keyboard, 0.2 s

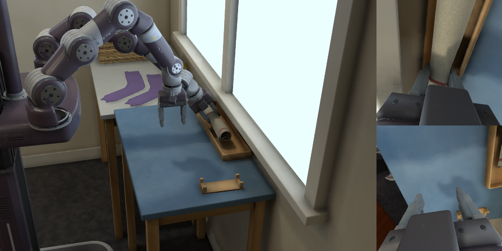R -49 834 1482, 1 100 0, 97 -1 23, 70. L 113 925 1691, 56 81 15, -79 58 -20, 39. Base. Camera 989, 1 50 87, 100 -1 0

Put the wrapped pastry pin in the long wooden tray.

L> d15 f14 s3 l1 x39
